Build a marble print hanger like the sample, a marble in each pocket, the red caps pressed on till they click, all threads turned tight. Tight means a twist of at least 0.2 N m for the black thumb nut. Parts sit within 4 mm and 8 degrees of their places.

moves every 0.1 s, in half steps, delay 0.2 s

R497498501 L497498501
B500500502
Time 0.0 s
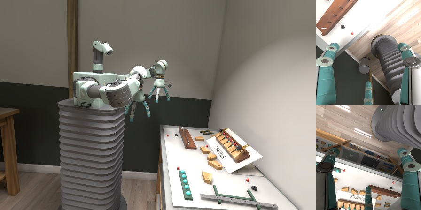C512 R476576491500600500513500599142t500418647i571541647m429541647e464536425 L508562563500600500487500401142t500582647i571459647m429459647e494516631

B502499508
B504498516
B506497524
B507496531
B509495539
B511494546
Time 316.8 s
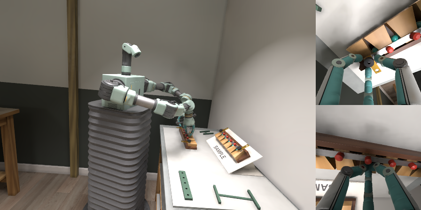C512 R575628566518598510529485594000t500495645i504504646m495503646e524566503 L569625609500600501508501400033t500525646i521488647m479488646e529550664

L499498497500346500500e504502498
L498498499500346500500
L500498500500346500500
L500498500500346500500
L500498500500346500500
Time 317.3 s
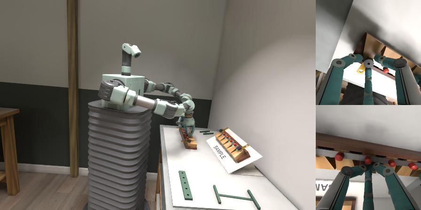C512 R575628566518598510529485594000t500495645i504504646m495503646e524566503 L569625608499600501593501463034t500525646i521488647m479488646e529551664

L498498499500348500500
L498498499500348500500
L498498499500346500500
L498498499500346500500
L498498499500346500500
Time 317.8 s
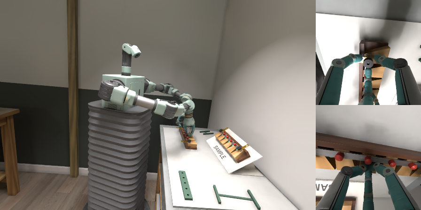C512 R575628566518598510529485594000t500495645i504504646m495503646e524566503 L569625609499600500567501574034t500525646i521488647m479488646e528554664

L498500499500346500500
L498500499500346500500
L498500499502346501500
L498500499502358501500e502506497
L500498500502400501500
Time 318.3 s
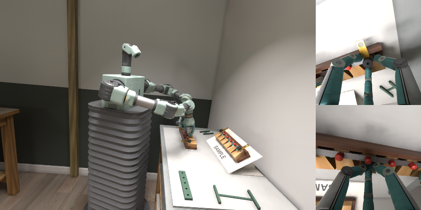C512 R575628566518598510529485594000t500495645i504504646m495503646e524566503 L569625608500600499473501596034t500525646i521488647m479488646e527556665

hold
L500498500500482500500
hold
hold
hold
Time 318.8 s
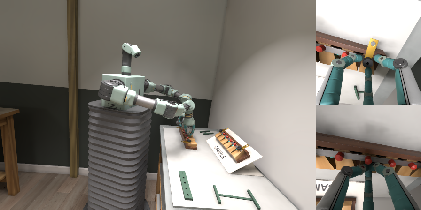C512 R575628566518598510529485594000t500495645i504504646m495503646e524566503 L569625609500600500427500568034t500525646i521488647m479488646e527556664

Lt500496500i496503500m504502500
hold
L498500499i496503500m504502500
Lt500496500i495502500m504503500
Lt500496501i499500500m504503500
Lm504503500
Lt500500499i497502498m502501499
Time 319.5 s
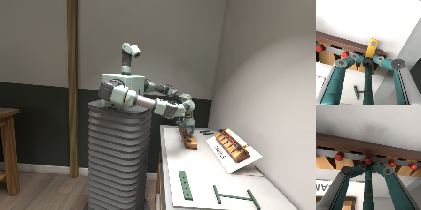C512 R575628566518598510529485594000t500495645i504504646m495503646e524566503 L569625608500600500427500568025t500520646i518490647m483490646e527556664

Lt500492496i487508494m511506494
L498498499t500487492i480511489m517510489
Lt500487494
L498496499500530500500
L498496499501578498500t500488494m517509490
L500496500501622498500i481511489
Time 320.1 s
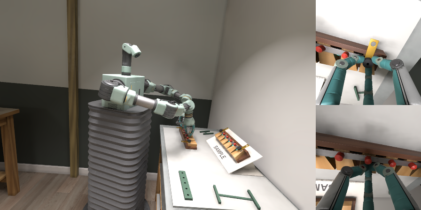C512 R575628566518598510529485594000t500495645i504504646m495503646e524566503 L569626608500600500429500570019t500517646i516491646m485492646e527556664

L500496500501644498500i483512490m519507490
L500496500500652500500t500489495i484512491m518506491
L501496498500654500500t500488494i483513490m519506490
L501496498500654500500t500486493i481514488m521508488
L499496497500654500500t500484492i478515486m523509486
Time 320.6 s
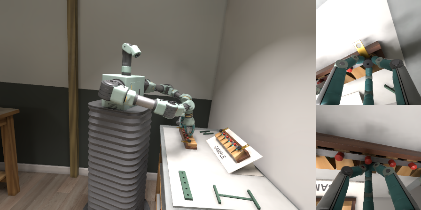C512 R575628566518598510529485594000t500495645i504504646m495503646e524566503 L569626608500600500518500598019t500517645i515490646m485493646e528555664

L499496497501654498500i477516484m524510485
L499496497501654498500e507486497
L498496499501654498500i477516485
L498496499500654500500
L498496499500654500500
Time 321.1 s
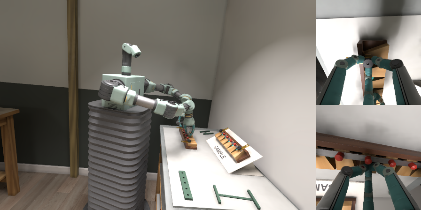C512 R575628566518598510529485594000t500495645i504504646m495503646e524566503 L569626608500600500592500538019t500517645i516491646m485493646e528554664

L498496499500654500500
L498496499500654500500m524509486
L498496499500654500500
L497496501500654500500
L497496501500654500500
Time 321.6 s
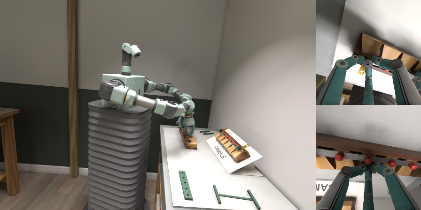C512 R575628566518598510529485594000t500495645i504504646m495503646e524566503 L569626608500600500575500434019t500517645i515491646m485493646e529551664

L497496501500654500500t500484491m525508485e502486501
L497496501500654500500
L497496501500654500500
L497496501500654500500
L500496500500654500500
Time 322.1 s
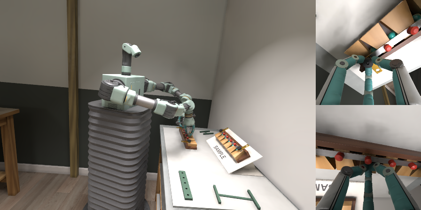C512 R575628566518598510529485594000t500495645i504504646m495503646e524566503 L568626608500600500474500403019t500517645i516491646m486492646e529549664

L500496500500654500500
L500496500500654500500
L500496500500654500500t500485492i478515485m522510486
L500496500500624500500t500493496i489508494m512504494
L500496500500576500500t500501500i500500501m500500501
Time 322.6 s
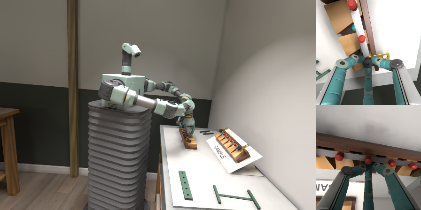C512 R575628566518598510529485594000t500495645i504504646m495503646e524566503 L568626609500600500400500491019t500517645i516491646m486492646e529548664

L498496499t500501500i501499500m499499500
Lt500502500i502499500m498498500
Lt500503500i503499499m498497499
Li503499499m498498499
Lt500501500
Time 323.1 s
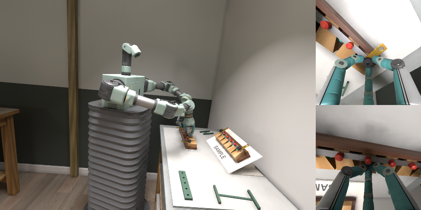C512 R575628566518598510529485594000t500495645i504504646m495503646e524566503 L568625609500600500403500525024t500519646i518489647m483491646e529547664

Lt500501500i502499500m497498500
L498496499500468500500t500502501e504494498
L498496499500420500500m498499501
L500496500500378500500t500502501
L500498500500356500500
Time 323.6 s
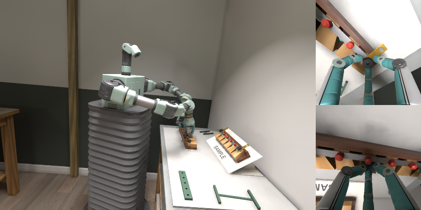C512 R575628566518598510529485594000t500495645i504504646m495503646e524566503 L568625609500600500401500516031t500522646i521488646m480488646e529547664

L500498500500350500500t500501500m499500500
L500496500500346500500
L500496500500346500500
L500498500500346500500
L498498499500346500500
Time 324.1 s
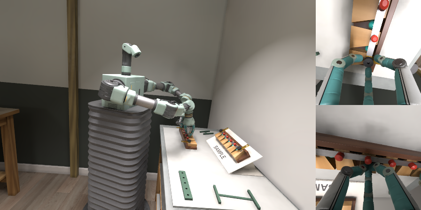C512 R575628566518598510529485594000t500495645i504504646m495503646e524566503 L569625608500600500436500424033t500524647i521488646m479488646e529548664

L498498499498346499500
L498498499498346499500e501502498
L498498499500346500500
L500498500500346500500
L498498499500346500500
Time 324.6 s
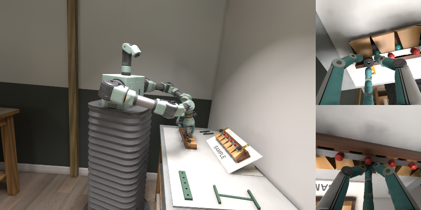C512 R575628566518598510529485594000t500495645i504504646m495503646e524566503 L569625609500600500550500413033t500524647i521488646m479488646e528550664

L498498499500346500500
L498498499500346500500
L500498500500346500500
L498498499500346500500
L498498499500348500500
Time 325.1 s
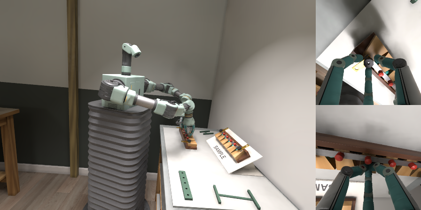C512 R575628566518598510529485594000t500495645i504504646m495503646e524566503 L569625609500600500600500495033t500524647i521488646m479488646e528552664

L498498499498348499500
L500498500498346499500
L500498500500346500500e501506498
L498500499499346502500
L498500499499346502500
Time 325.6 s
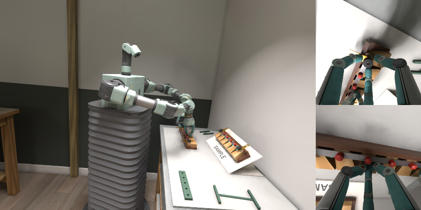C512 R575628566518598510529485594000t500495645i504504646m495503646e524566503 L569625609501600500549500587033t500524647i521488646m479488646e527554664

L498500499500346500500
L498500499500346500500
L498498499500378500500
L498498499500426500500
L500498500500468500500
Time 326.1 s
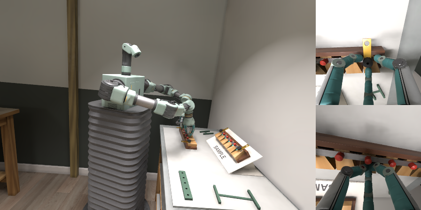C512 R575628566518598510529485594000t500495645i504504646m495503646e524566503 L569625609500600500444500583033t500524647i521488646m479488646e527556664

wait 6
L500498500
hold
hold
hold
Lt500495500i496502500m504502500
hold
L497498498t500495500m504502500
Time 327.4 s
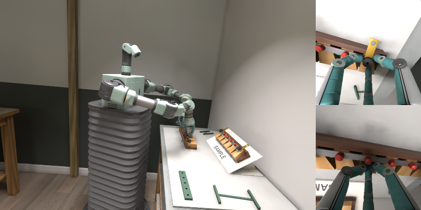C512 R575628566518598510529485594000t500495645i504504646m495503646e524566503 L569625609500600500427500568033t500524647i521488646m479488646e527557664

Lt500495500i500499500m504502500
Lt500495500m504502500
Lt500500499i501500500m504502500
Lt500498499i499501499m501501499
Lt500491496i489507495m510506495
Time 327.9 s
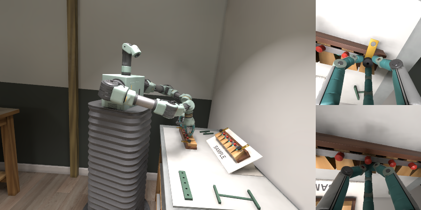C512 R575628566518598510529485594000t500495645i504504646m495503646e524566503 L569625609500600500427500568024t500518647i519489647m484491647e527557664

Lt500484493i482511491m516510490
Lt500490496i489506496m510506495
L500498500500512500500t500489495i488507494m513508493
L501498498500554500500t500487494i486508493m515509491
L501498498500602500500t500486493i485509491m516510490
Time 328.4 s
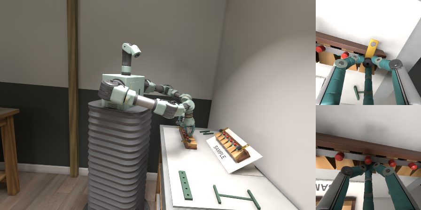C512 R575628566518598510529485594000t500495645i504504646m495503646e524566503 L569625609500600500428500569020t500517646i517490646m485491646e527557664

L501498498500636500500i485509492
L501498498500650500500t500485493i484509491m517510490e506484499
L501498498500652500500t500483492i482510490m520511488
L501498498501654498500t500482490i480512488m522512486
L499498497500654500500t500481490i479513487m523513485
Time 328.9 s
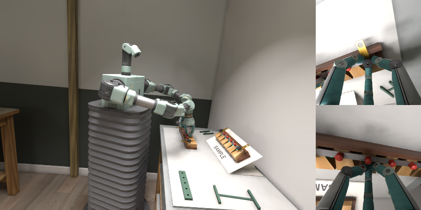C512 R575628566518598510529485594000t500495645i504504646m495503646e524566503 L569626609500600500496500600020t500517646i516490646m485492646e527555664

L499498497500654500500
L498498496500654500500
L498496496500654500500
L498498496500654500500
L498498496500654500500
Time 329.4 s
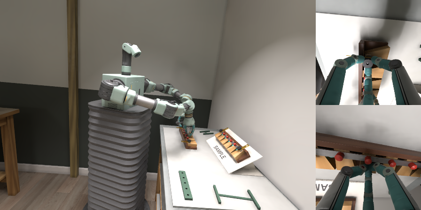C512 R575628566518598510529485594000t500495645i504504646m495503646e524566503 L569626608500600500588500548019t500516646i516491645m485491646e528553664

L497498498500654500500
L497496498500654500500
L496496500500654500500e502488501
L496496500500654500500
L496496500500654500500i478511487m522514485
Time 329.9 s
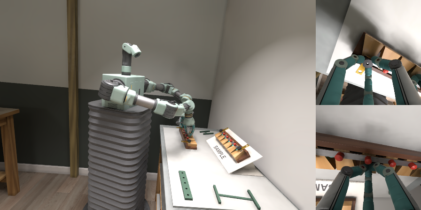C512 R575628566518598510529485594000t500495645i504504646m495503646e524566503 L569626608500600500575500434019t500516646i516491645m485491646e529551664

L497496501501654498500
L497496501500654500500
L496496502500654500500
L498496503500654500500e503486499
L498496503500654500500
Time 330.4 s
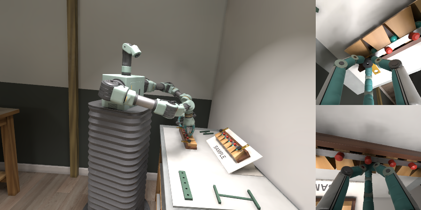C512 R575628566518598510529485594000t500495645i504504646m495503646e524566503 L568626608500600500485500401019t500516646i516490645m485492646e529550664

L499496502501652498500
L501496503501652498500i481515487m524511485
L502496501501654498500i482518487m524508486
L502496501500644500500t500487494i486512492m517506491
L502496501500600500500t500496498i496504498m505502498
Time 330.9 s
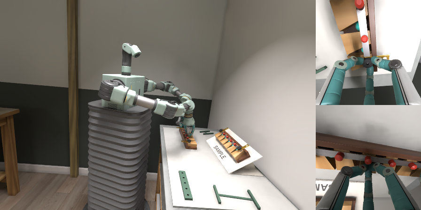C512 R575628566518598510529485594000t500495645i504504646m495503646e524566503 L568626608500600500402500480018t500515646i514487645m484496645e529547664

L501496498500552500500t500501500i500499500m499500500
Lt500502500i502499500m498499500
Lt500503500i503498500m497498500
Lt500504500i504498500m497497500
Lt500506499i505500500m497495500
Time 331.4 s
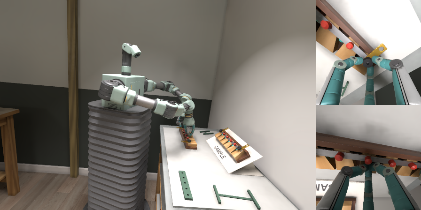C512 R575628566518598510529485594000t500495645i504504646m495503646e524566503 L569625608500600500403500524023t500518647i515486646m482496646e529547664

Lt500504500i503502501m498495501
Li502503501m499495501
Li501502501
L497498501500490500500i501501500
L497498501500446500500
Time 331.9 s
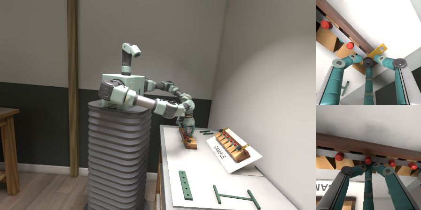C512 R575628566518598510529485594000t500495645i504504646m495503646e524566503 L569625608500600500403500524032t500524647i520487647m479489647e529547664

L499496502500400500500
L500496500500364500500e500504500
L500496500500350500500
L500496500500346500500
L498498499500346500500
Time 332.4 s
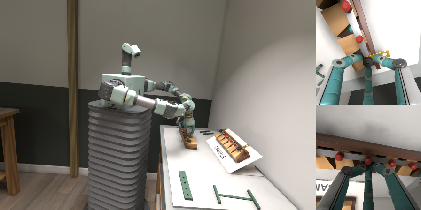C512 R575628566518598510529485594000t500495645i504504646m495503646e524566503 L569625609500600500405500469033t500524647i521487647m479488647e529548664

L499498497500346500500
L498498499500346500500
L500498500498346499500
L500498500498348499500e500502500
L500498500500348500500
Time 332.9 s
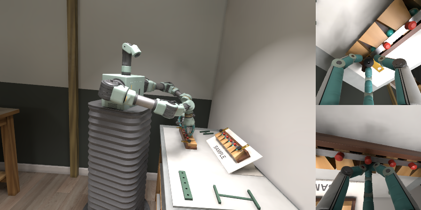C512 R575628566518598510529485594000t500495645i504504646m495503646e524566503 L569625609500600500497500400033t500524647i521487647m479488647e529550664

L498498499500346500500
L498498499500346500500
L498498499500346500500
L498498499500346500500
L498498499500346500500
